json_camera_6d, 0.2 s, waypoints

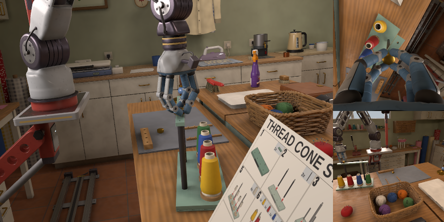R 33 -7 792, 8 96 27, -86 20 -47, 3, tips 19 -9 146, 18 10 146, -18 9 146, -18 -7 145. Base. Camera 458, -8 -96 -27
{"arm": {"position": [0.033, -0.007, 0.792], "rotation": [0.508, 0.189, -0.840, -0.857, 0.203, -0.473], "gripper": 0.003, "thumb": [0.019, -0.009, 0.146], "index": [0.018, 0.010, 0.146], "middle": [-0.018, 0.009, 0.146], "ring": [-0.018, -0.007, 0.145]}, "base": [0.000, 0.000, 0.000]}

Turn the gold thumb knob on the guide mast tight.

{"arm": {"position": [0.034, -0.006, 0.791], "rotation": [-0.001, 0.267, -0.964, -0.997, 0.074, 0.022], "gripper": 0.004, "thumb": [0.018, -0.008, 0.146], "index": [0.018, 0.011, 0.146], "middle": [-0.018, 0.008, 0.146], "ring": [-0.018, -0.008, 0.146]}, "base": [0.000, 0.000, 0.000]}
